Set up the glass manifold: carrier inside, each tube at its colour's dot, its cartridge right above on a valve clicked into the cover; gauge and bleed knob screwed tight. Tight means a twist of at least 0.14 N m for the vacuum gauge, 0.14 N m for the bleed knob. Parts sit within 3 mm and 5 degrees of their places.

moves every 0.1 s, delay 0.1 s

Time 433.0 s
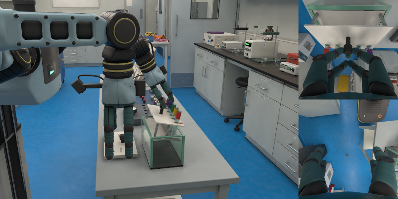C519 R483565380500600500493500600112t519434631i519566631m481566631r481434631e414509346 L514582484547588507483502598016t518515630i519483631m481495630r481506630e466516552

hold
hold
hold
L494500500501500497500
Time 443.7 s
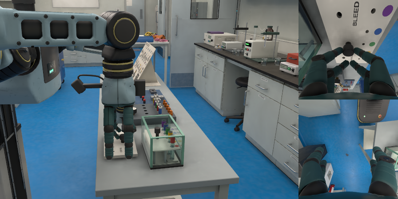C519 R483565380500600500493500600112t519434631i519566631m481566631r481434631e414509346 L471622503494593537401500485021t518519631i519481631m481496630r481510630e466543554

Lm500519488
hold
Lr500480489
L499498500
L499492500
L499483500e502489502
L499468501e502481504
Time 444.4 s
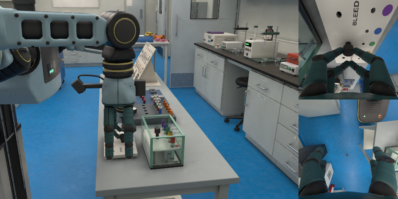C519 R483565380500600500493500600112t519434631i519566631m481566631r481434631e414509346 L471622503494593537401500485019t518518630i519482630m481498629r481508629e466543554

L499454501
L499438501500502500500
L500429500500507500500
L505429499500521500500e498459504
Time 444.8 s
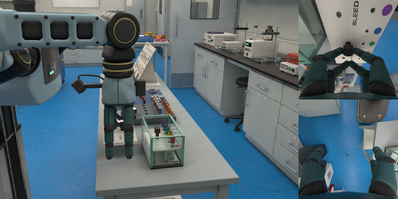C519 R483565380500600500493500600112t519434631i519566631m481566631r481434631e414510346 L471606503495593537401500486019t518518630i519482630m481498629r481508629e466535556

L510436496501536500500e497451501
L516447493501548500500e496456499
L520456491501553500500e494466501
L523464489501555500500e494478504
